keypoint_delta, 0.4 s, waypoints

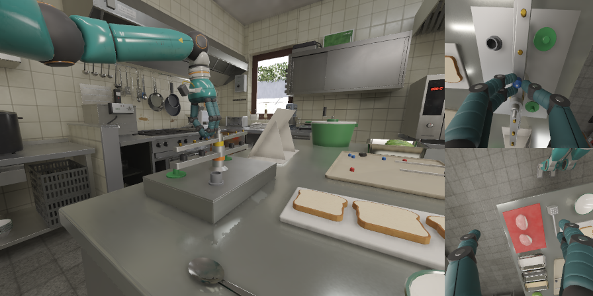R 519 -217 -219, 0 100 0, -71 0 71, 126, tips 0 -75 146, 12 74 147, -12 74 147. L -49 46 535, 10 99 2, -81 7 58, 5, tips 0 12 145, 12 -11 146, -12 -9 147. Base. Head 45 10. Camera 227, 0 17 98, 100 0 0

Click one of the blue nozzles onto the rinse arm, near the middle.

R500500500 L500506500504501497497501502t500483492i500515494m500510496 B500500500
